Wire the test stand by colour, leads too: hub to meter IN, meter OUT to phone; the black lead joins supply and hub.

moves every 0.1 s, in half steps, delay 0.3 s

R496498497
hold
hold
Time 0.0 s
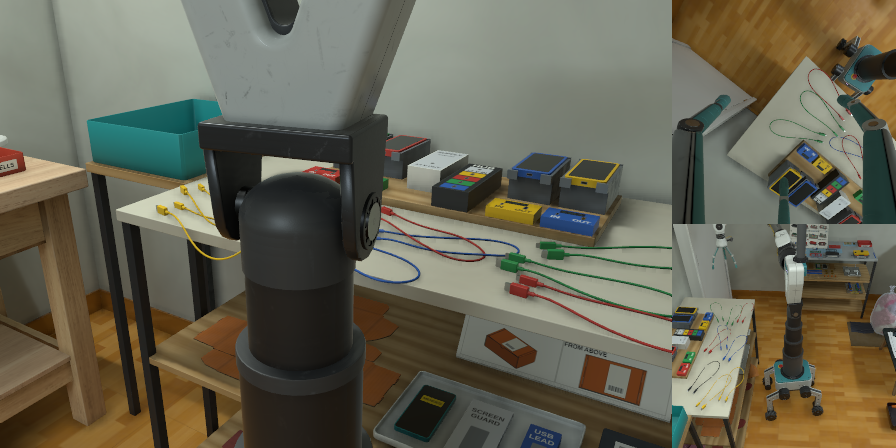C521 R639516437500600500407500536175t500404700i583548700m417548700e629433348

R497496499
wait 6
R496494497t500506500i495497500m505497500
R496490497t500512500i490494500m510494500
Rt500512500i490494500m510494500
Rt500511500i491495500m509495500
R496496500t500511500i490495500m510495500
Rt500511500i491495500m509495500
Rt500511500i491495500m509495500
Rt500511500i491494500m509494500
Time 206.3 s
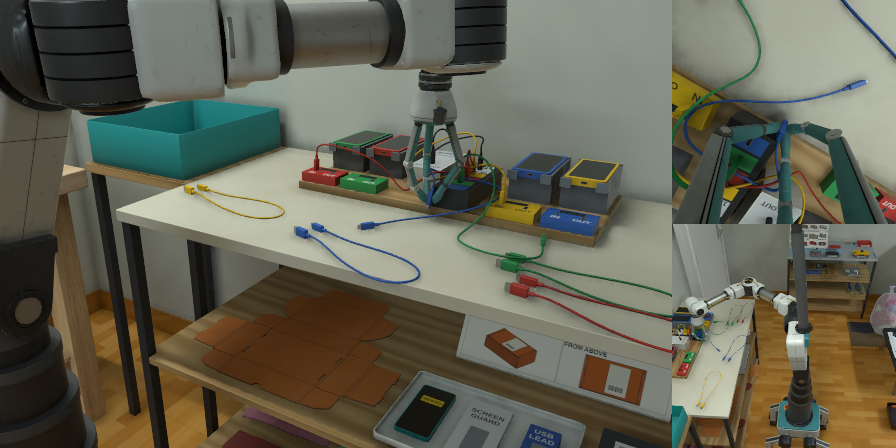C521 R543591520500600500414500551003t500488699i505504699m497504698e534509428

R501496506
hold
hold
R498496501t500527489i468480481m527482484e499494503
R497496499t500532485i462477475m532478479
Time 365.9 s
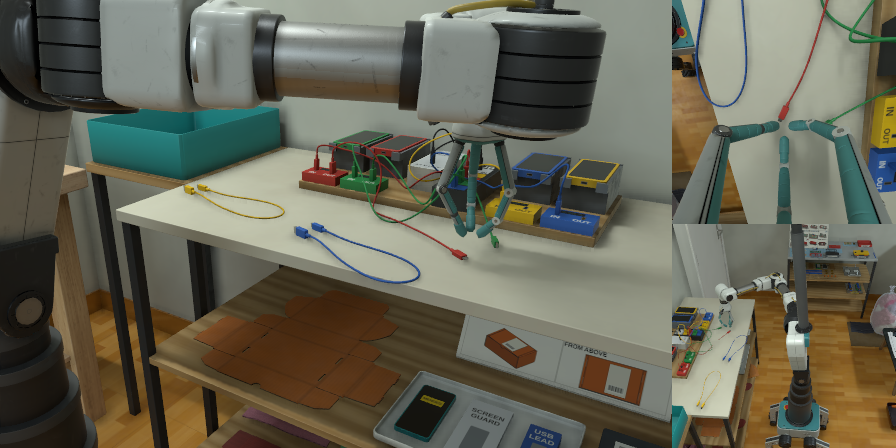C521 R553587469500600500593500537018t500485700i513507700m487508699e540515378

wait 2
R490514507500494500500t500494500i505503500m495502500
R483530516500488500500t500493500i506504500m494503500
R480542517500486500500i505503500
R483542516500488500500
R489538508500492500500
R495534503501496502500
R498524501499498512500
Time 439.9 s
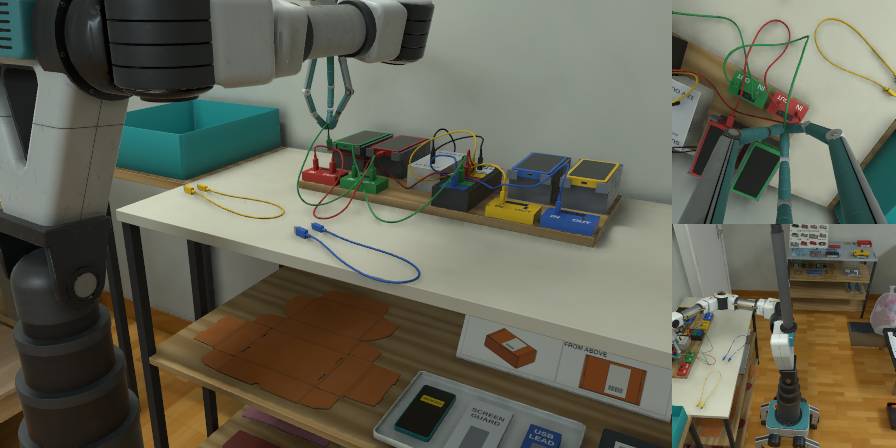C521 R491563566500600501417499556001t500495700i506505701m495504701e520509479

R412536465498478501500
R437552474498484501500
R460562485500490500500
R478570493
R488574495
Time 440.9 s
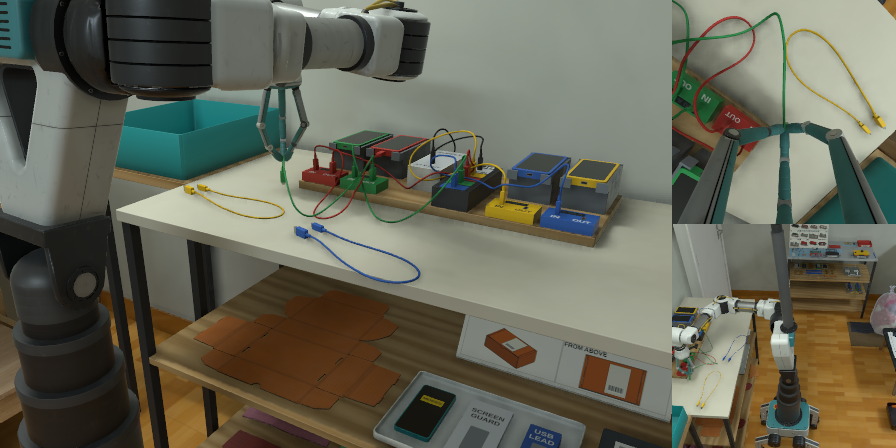C521 R470583557500600500409500541001t500495700i506505701m495504701e519519479

R493530470
R491526471
R492524472
R493524474
R493526474
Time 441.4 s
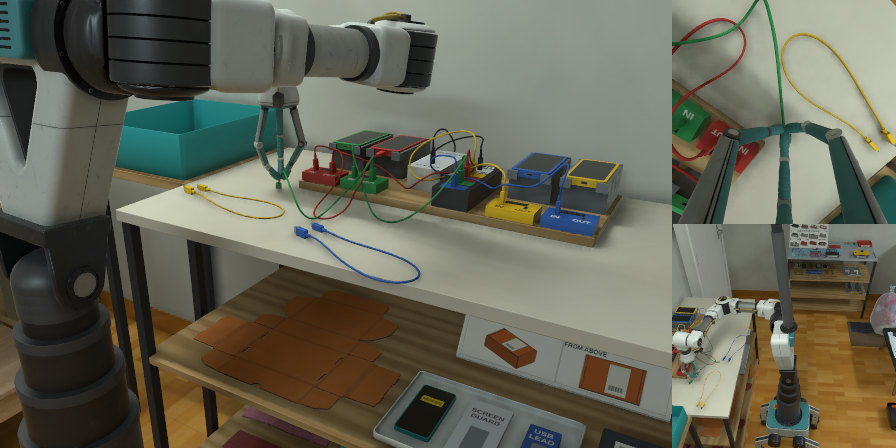C521 R469590552500600501409499541000t500495700i507504700m495504701e522521477

R493524474
R494522476
R495516482
Rm517489491
Rt500508496i489493495m510493494
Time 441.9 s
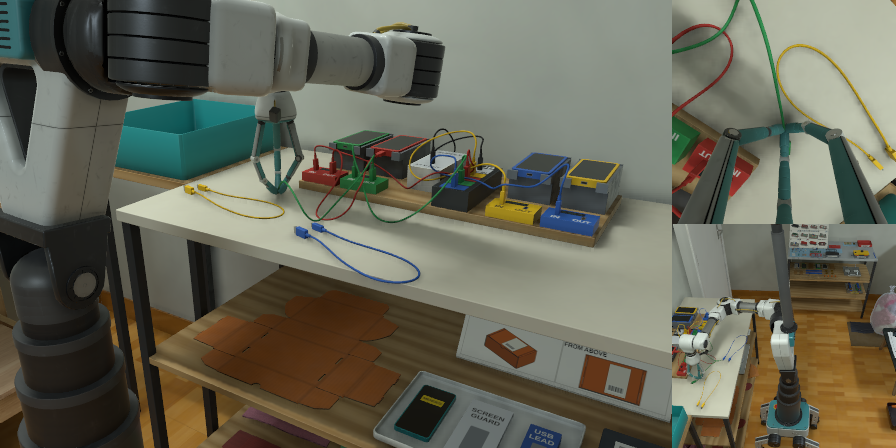C521 R468596546500600501409499541000t500495700i507504700m495504701e524526473

Rt500495498i501500498m498500497
Rt500487499i509505499m489505499
Rt500486500i510507500m487508500
Ri509506501
Rt500497500i503502500m497502500
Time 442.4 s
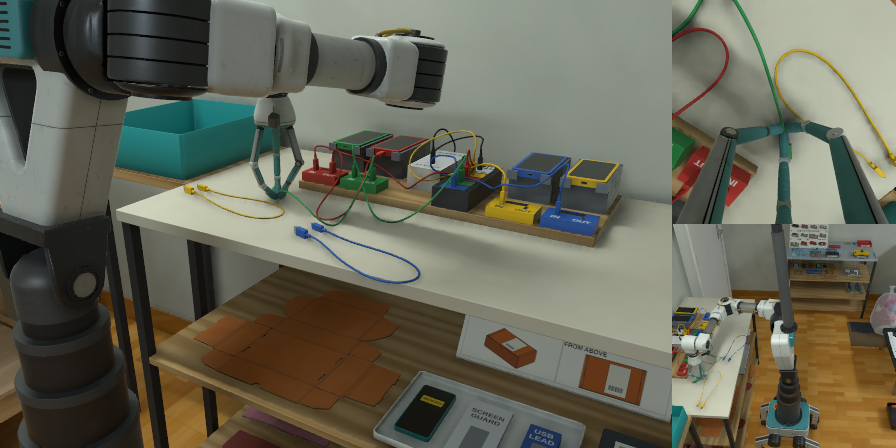C521 R467598545500600501409499541003t500492699i508504699m494503699e525527472

Rt500501500
Rt500501500
hold
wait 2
R498494501500498500500
R500474509500488500500
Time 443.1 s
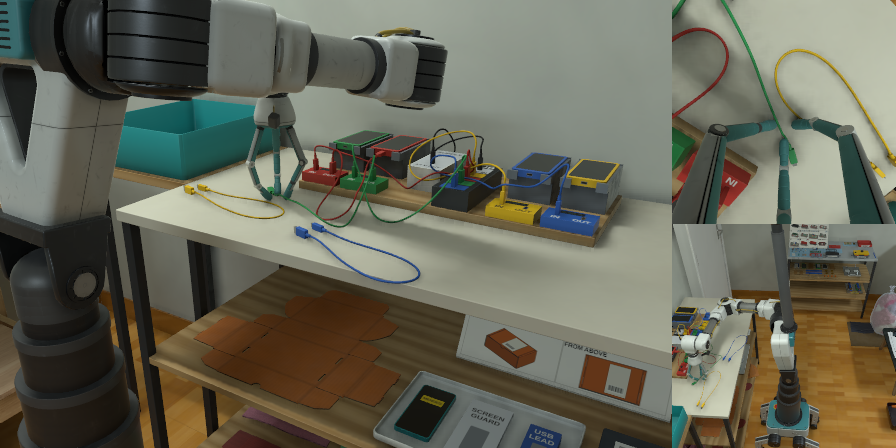C521 R467598545500600501409499541026t500481699i517510699m483510699e525527472

R500454518500480500500
R500442522500474500500
R501446520500474500500
R502462512
R501480506
hold
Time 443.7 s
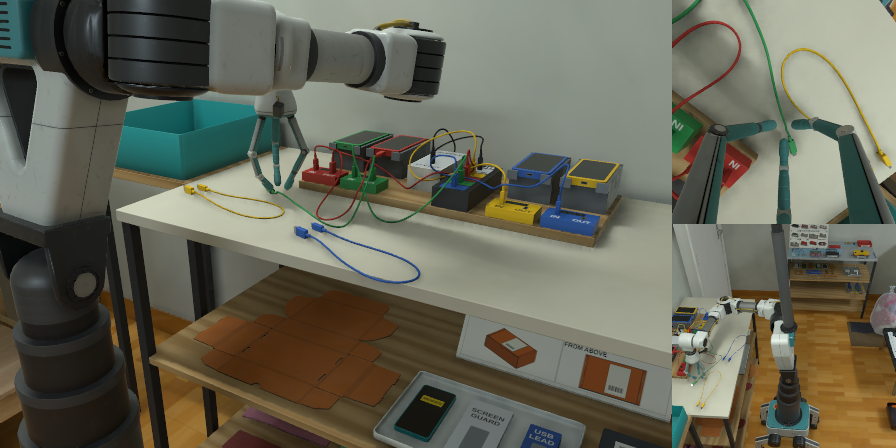C521 R468590548499600501405499530026t500481699i517510699m483510699e524522475

hold
hold
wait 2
R488504502502484495500
R478508505505466488500t500505498i494496498m506497498
R466514509507446483500t500502500i499499500m502499500
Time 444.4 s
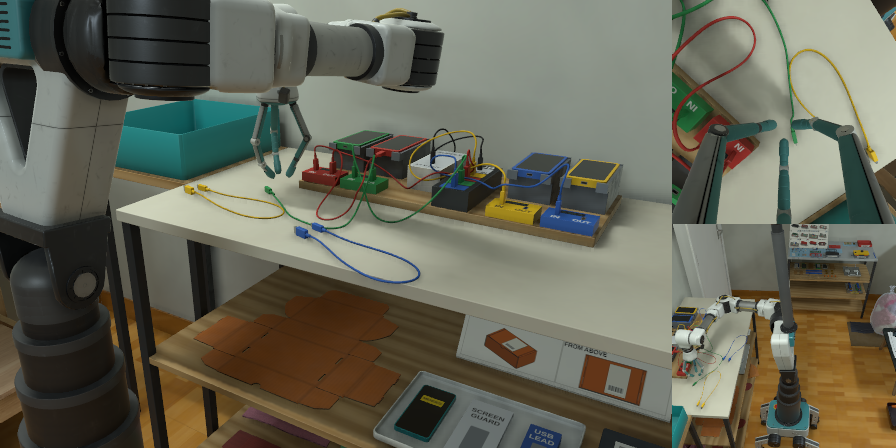C521 R468587549499600501403499525026t500481699i517510699m483510699e524521475

R463516511507436478500t500502500i498499500m502499500e470488529
R461518511504432478500t500506499i492495498m508495498
R462518513503432476500t500500501i500500501m500499500
R464516512501440477500t500505499i494496498m506496498
R469516510501450479500t500498501i504502502m496502502
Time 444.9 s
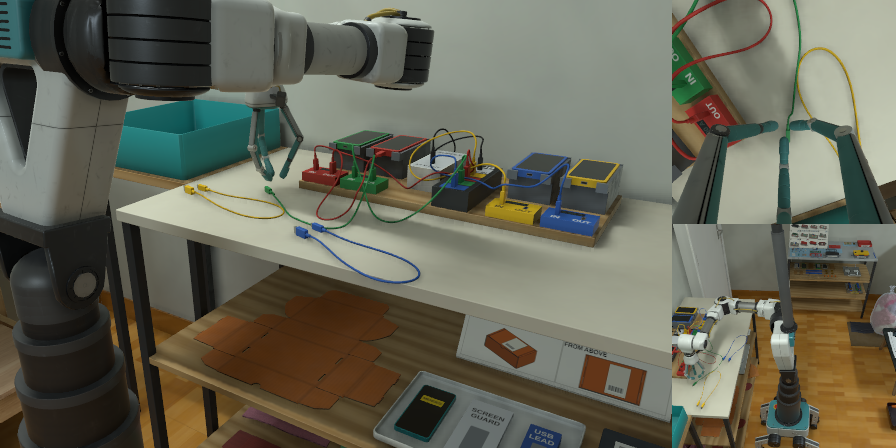C521 R465589551507600504400507498021t500483699i514508699m486508699e520520479

R478520505499464485500
R486526503500476491500m496503502
R492524502500486496500
R496520500501494497500
R498510501503498496500
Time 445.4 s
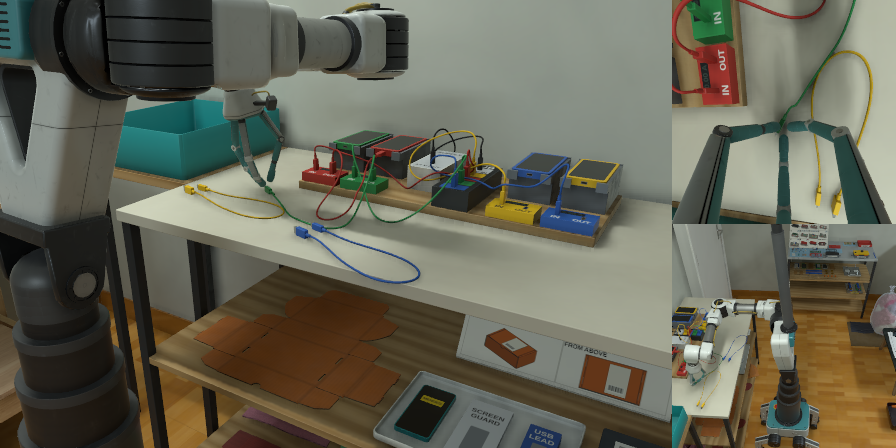C521 R459593554520597511413523457015t500486699i512507699m488506699e512518485

R503504501504500495500
R507502505500500500500
R513502507497502506500t500499501
R516504510491502514500
R516506510489500517500
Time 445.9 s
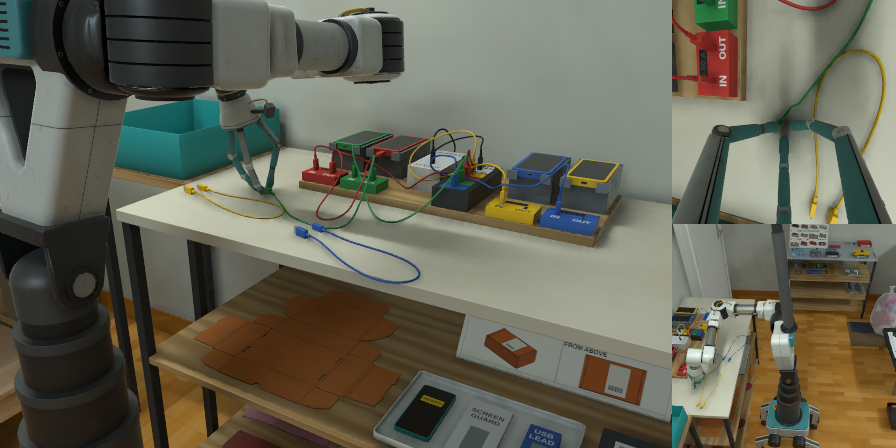C521 R458597554523596513416527452017t500486699i513507700m487508700e512520486

R514506509486500521500t500501500
R514502509487500523500
R513504507487502523500t500501499
R510504506488502520500m499499500
R504506503493500504500
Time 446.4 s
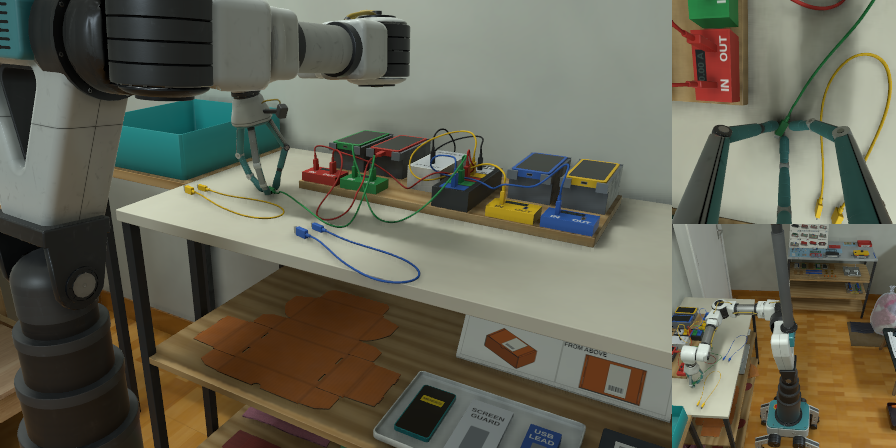C521 R461598556512599506414514451018t500484700i513508700m487508699e514521483

R498508501498500488500i498498500m502497500
R496508500502500483500i496496500m503497500
R497510499
Ri500499500m503497501
Rt500501500
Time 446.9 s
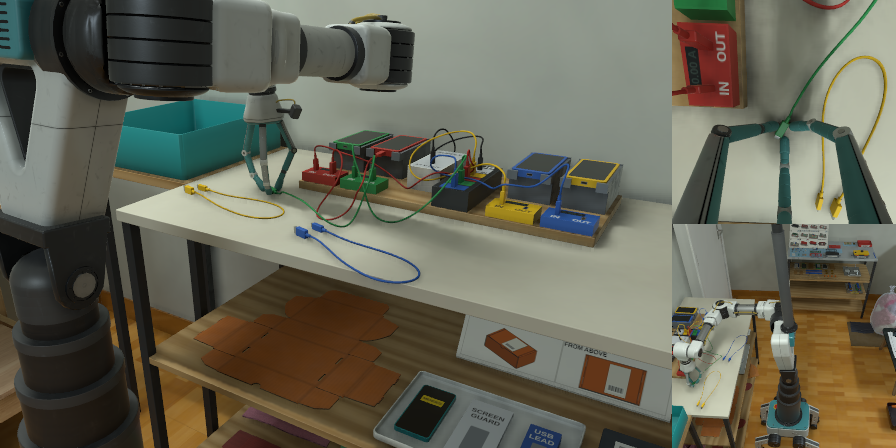C521 R462598557507600501414506450018t500484699i513508699m488508699e513521484

Rt500501500i501500500m503497501
Rm503497501
Rt500501500
hold
Rm503497500
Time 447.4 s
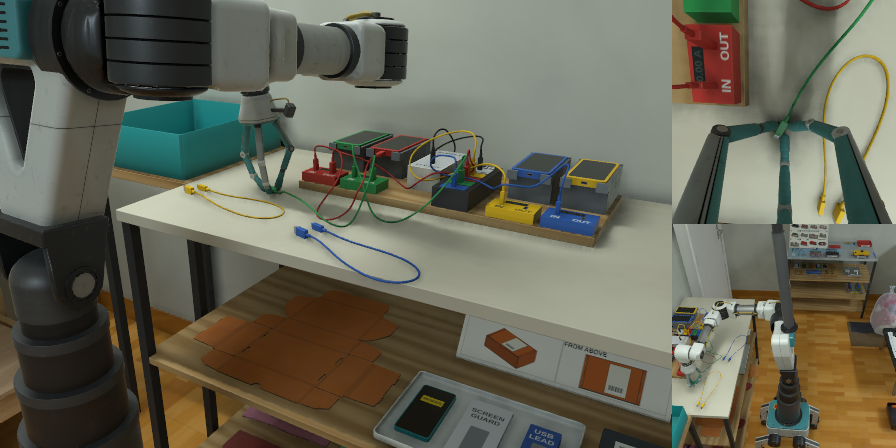C521 R462598557510600502414509450015t500483700i512507699m491507699e513521484

Rt500505498i497497499m502498499
Rt500511496i490493496m508494496
Rt500516494i483490493m516490493
Rt500516495m516488493
Rt500516495i489492496m513488495
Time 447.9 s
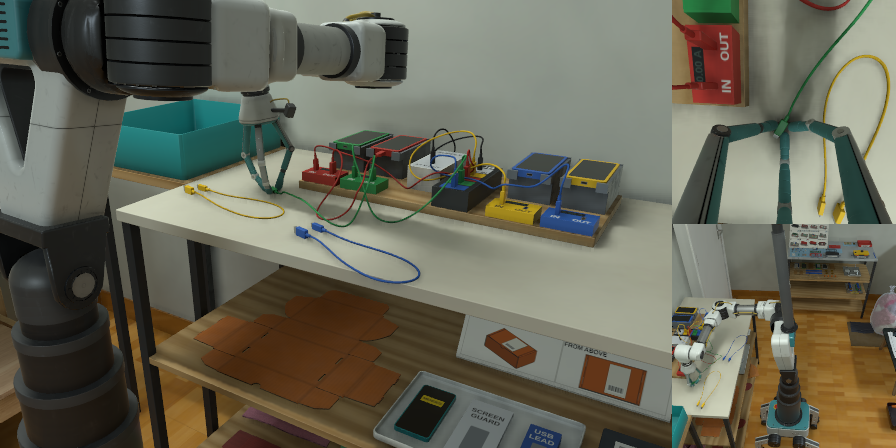C521 R462598557510600502414509450013t500483700i511507699m494505699e513521484

Ri490492496
Rt500515495m512487494
hold
hold
R501468497500504500500e503478501
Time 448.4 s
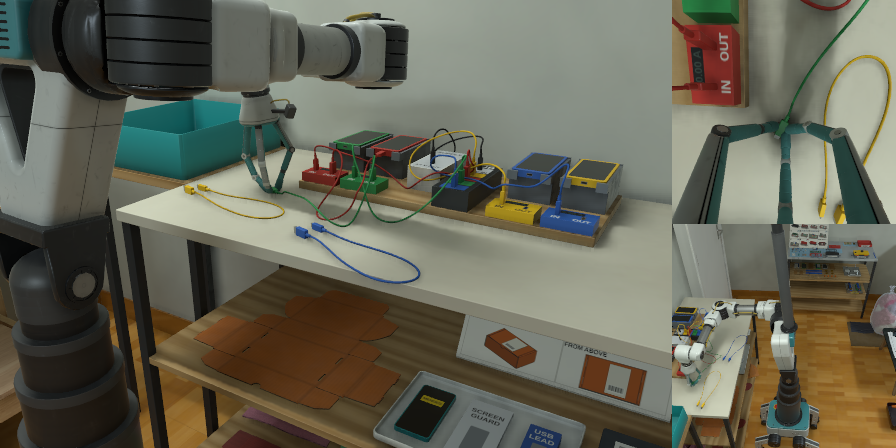C521 R462599557510599502414510450007t500485699i506505697m497505697e513522484

R503426496500508500500m511486494
R510378497503520501500
R521358489503530501500m511485494
R556366478502540504500
R590392464503546505500e563448444
R622428452503548505500m511484493e581468422
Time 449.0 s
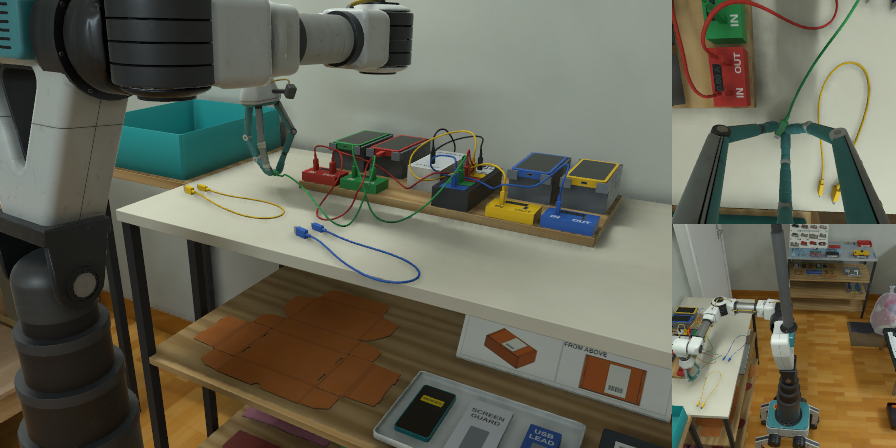C521 R464585556510600502410510457007t500485699i506505697m497505697e514516484

R639458446503546505500e584484411
R647476444500544504500e581498404
R648484443500542504500e573502403
R648486443499542503500i491492496m510483493e564502403
R648488443499542503500e556502405
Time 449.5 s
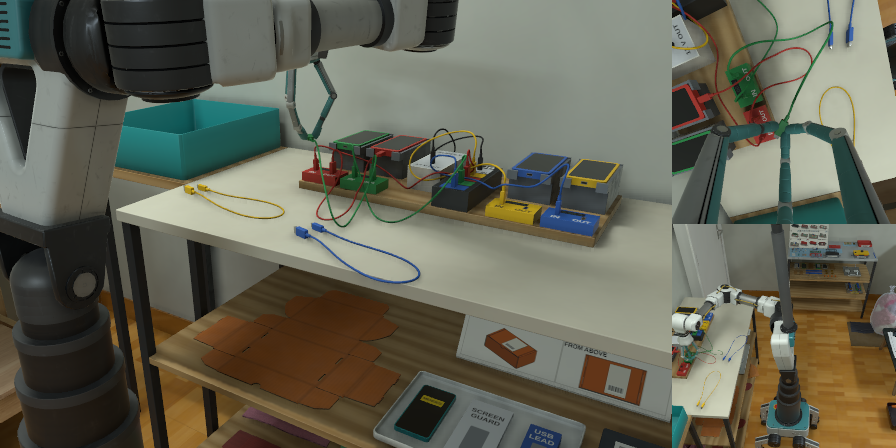C521 R486567547506600502401507490007t500485699i506505697m496505698e528506471

R648486445499542503500e548502407
R648488445499542503500i492493496e541502411
R647490444501544502500
R640500445501544502500
R608538457499540503500i493493497m510483493
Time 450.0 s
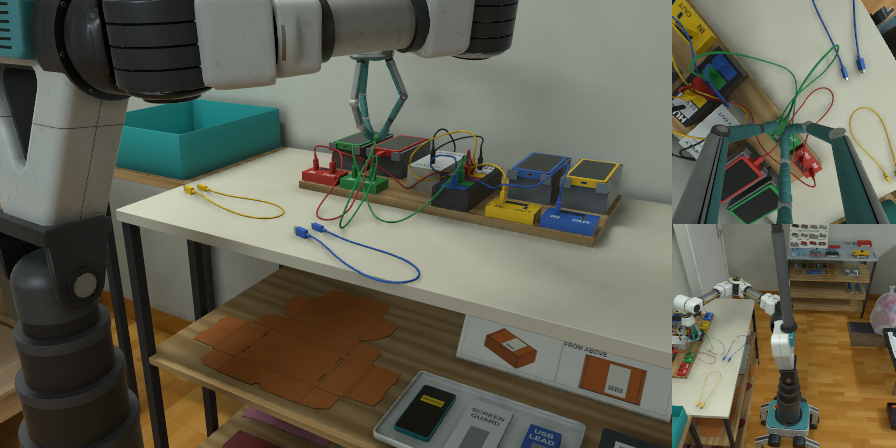C521 R523564533503600500403503525006t500484699i506504697m496504698e544506445

R568576474499532503500
R530590489498522501500
R509578495500514500500e503530489
R499546498
hold
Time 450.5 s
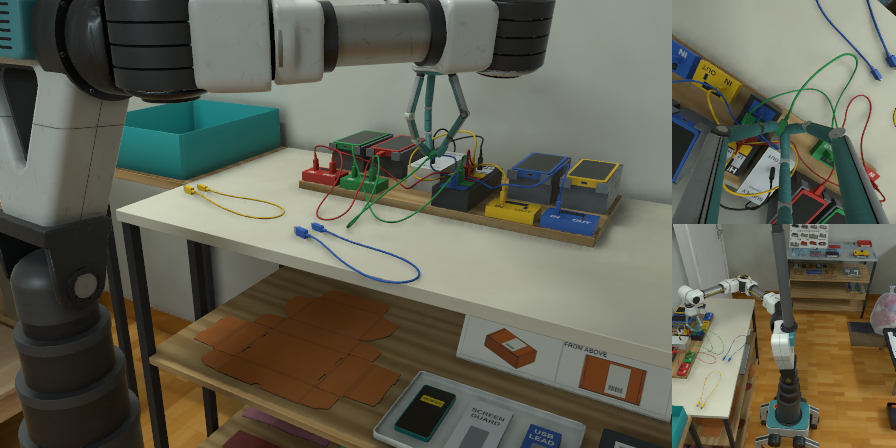C521 R544572524500600500413500550007t500484699i506504698m496504698e547509433

hold
Ri494493497
hold
R497498499
hold
hold
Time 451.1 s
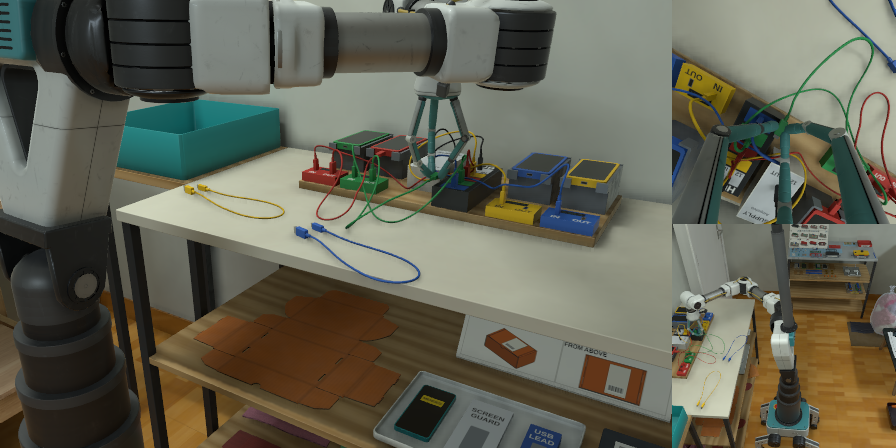C521 R545580524500600500415500553007t500484699i506504698m496504698e548513432

R497508499
R496518497500502500500
R496522497
R496518497
Rt500516495i487492494m514490493
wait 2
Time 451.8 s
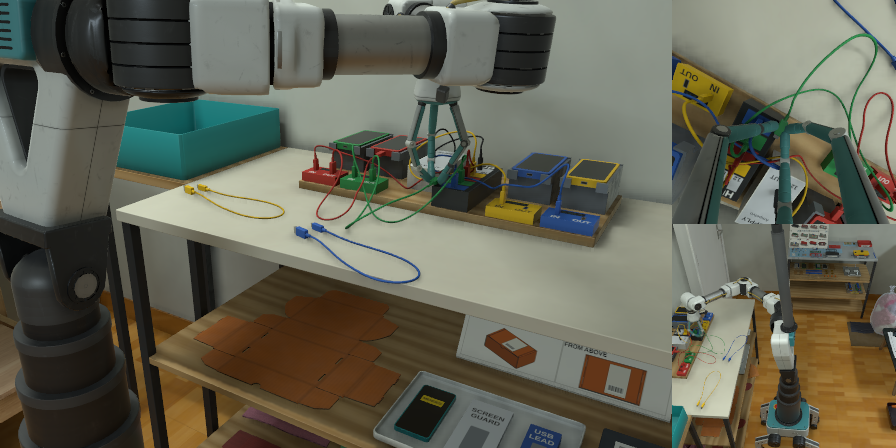C521 R545584524500600500416500554007t500484699i506504698m496504698e548515432

Rt500515495i489492494m512490494
R496502500499500498500t500512496i492494496m509491495
R494504501495500491500t500510497i494495497m507493497
R492506502489500483500t500509498i495496498m506493497
R491508505485500476500t500508498i496496498m505494498
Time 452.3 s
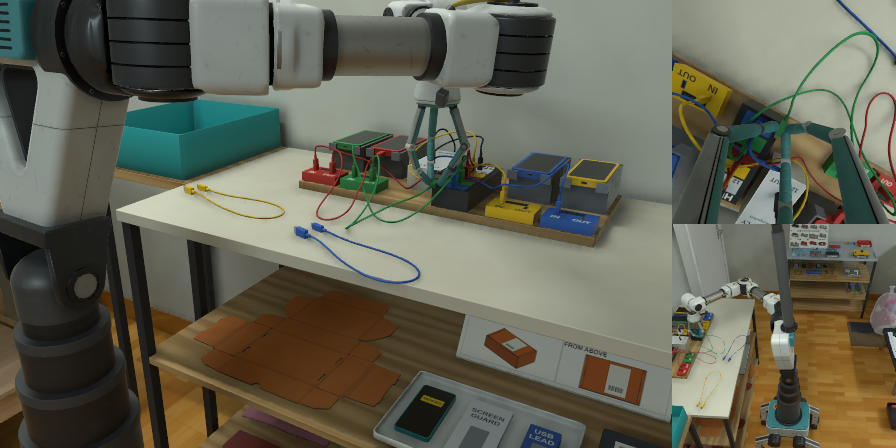C521 R545584524501600500416501554007t500485699i506505697m497505698e548515432

R491508505485500476500i497496499m504494498
R492508502489500483500t500507498i497497499
Rm503495498
Ri497497499m502495499
R497504499499500498500t500507499i498497499
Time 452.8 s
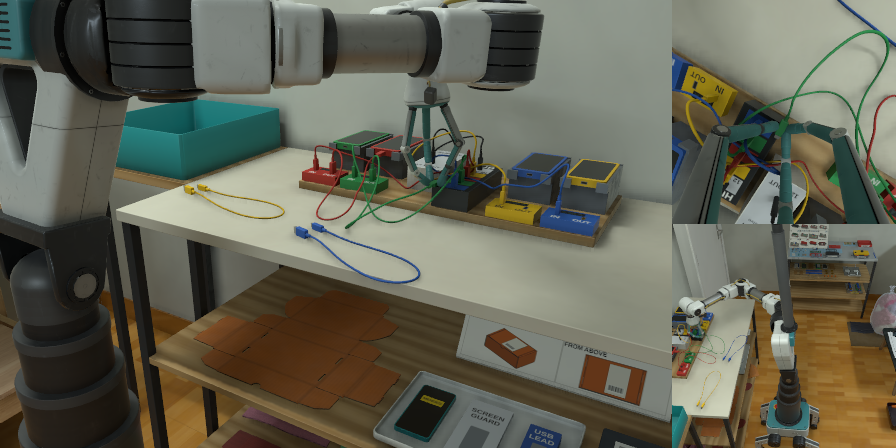C521 R545585524513599493417515553008t500485699i507505698m497506698e546514438

hold
hold
hold
R497500499t500509497i495496498m505494498
R497498499t500515494i487491494m513489493
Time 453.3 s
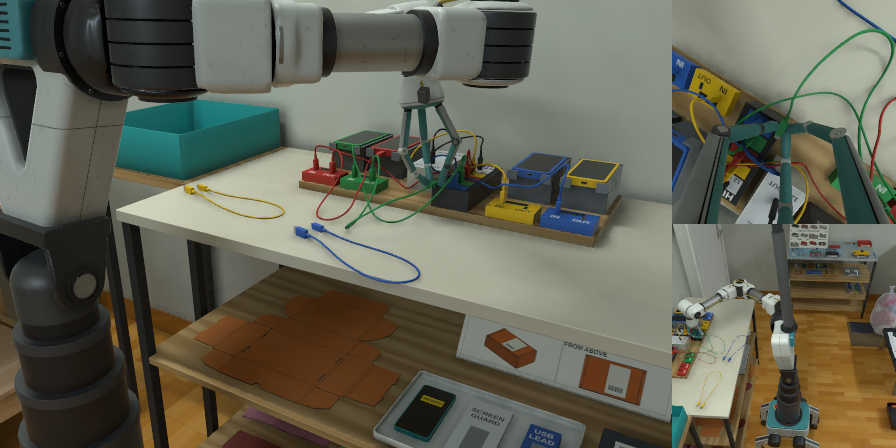C521 R545585524517598490418520553008t500484699i507505698m497506698e545514440

Rt500523491i479486489m521484488
Ri479486489m521484488
R497500499i479486489
hold
R497502499
R497496499
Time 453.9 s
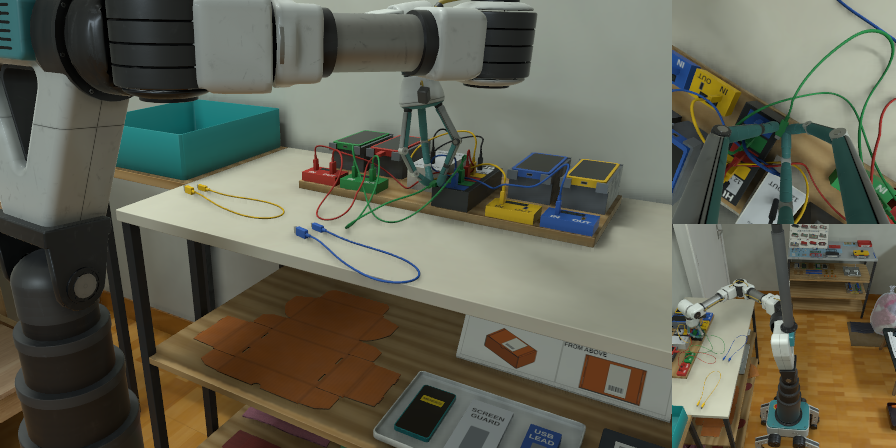C521 R545585524517598490417520553006t500486698i506505697m498505697e545514440

R497474499
R497442499
R495402503501500502500e498458505
R485382510502500504500e494442510
R455392539503500505500e481432537
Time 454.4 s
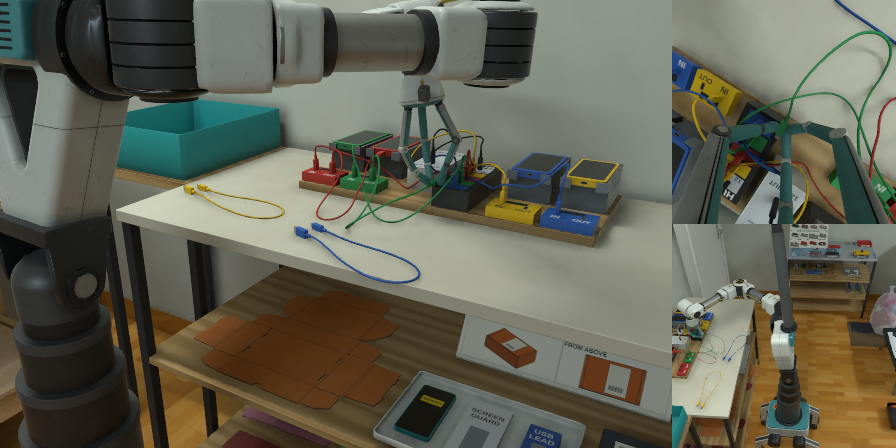C521 R545583524516598490417519553006t500486698i506505697m498506697e545514440

R421420569504500507500e466440565
R397460592505500509500e454466589
R386488605506500511500e446488596
R382508607506500511500
R382518607507500510500m519483489
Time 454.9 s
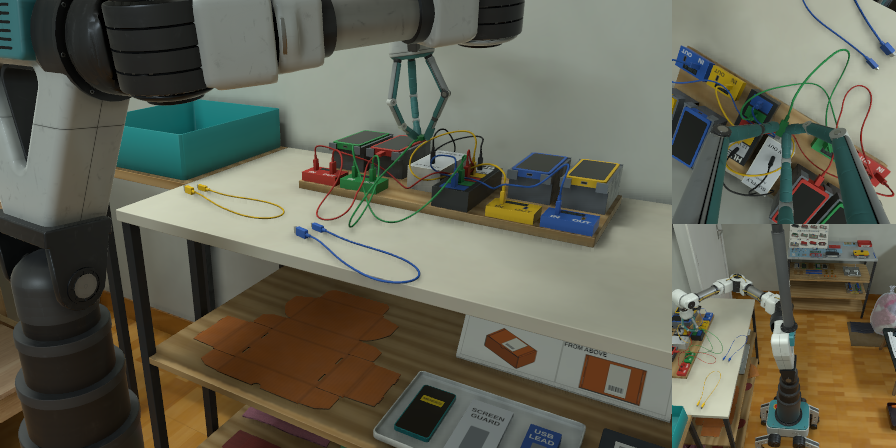C521 R536562532513599492417515553006t500486698i506505697m498506697e543502446

R382524607507500510500
R386526605507500510500
R394536596506500508500e425522580
R408550579506500508500e435528566
R439560552505500506500e458532540
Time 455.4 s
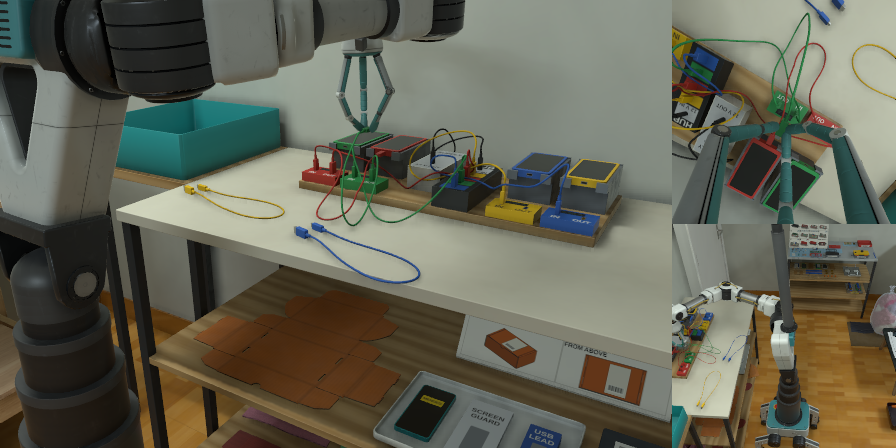C521 R511565557505600496416506554006t500486698i506505697m498505697e529502468

R470558525
R490540507
R497518499503500501500
R497504499
hold
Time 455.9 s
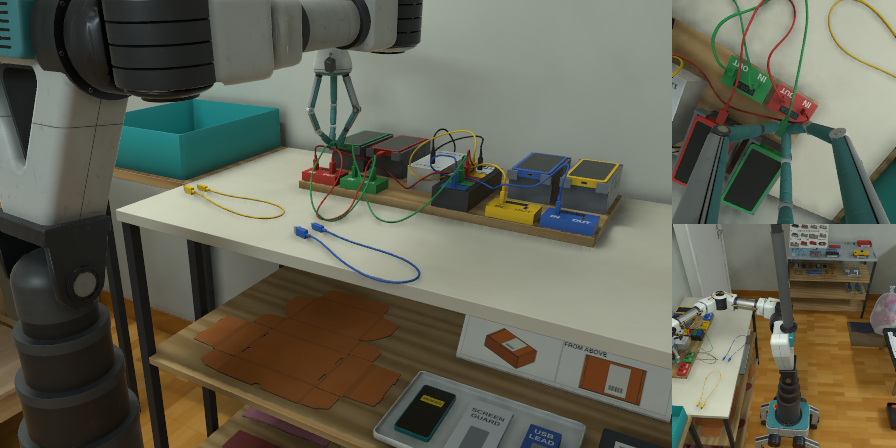C521 R496578571500600499416501554006t500486698i506505697m498505697e517508482

hold
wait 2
R499502512498510496500t500526489i474484486m524480486
R500508522495520491500t500527489i473483485m525479485
R502512530496524488500
R502510530496524488500
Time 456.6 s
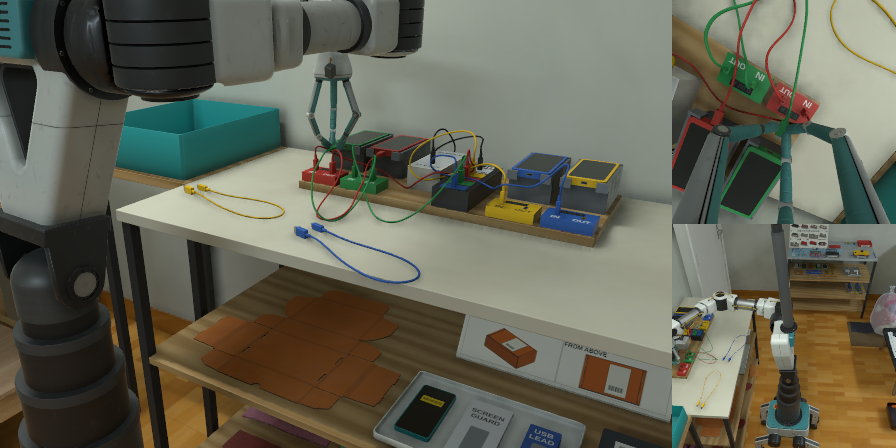C521 R496578571500600500416500554006t500486698i506505697m498505697e517509481

R507506526498518492500
R507502521499510494500
R505500513
hold
hold
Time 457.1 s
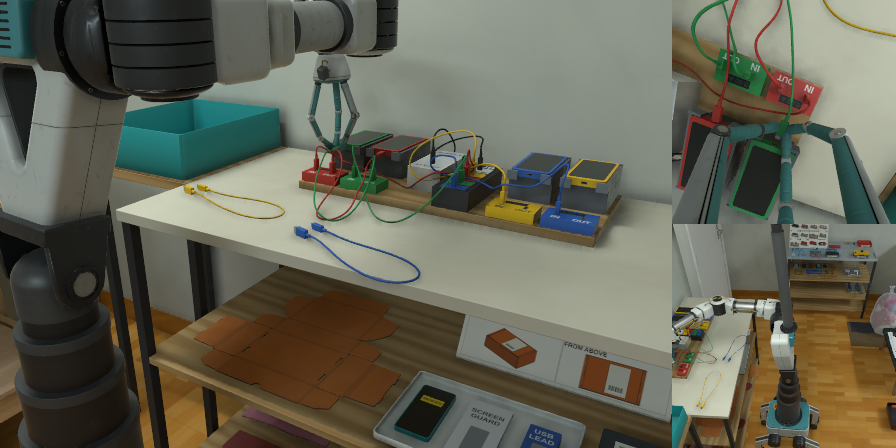C521 R498581577506600496426507567005t500486698i506505697m498506697e509509488

hold
hold
hold
hold
R497498499502502499500
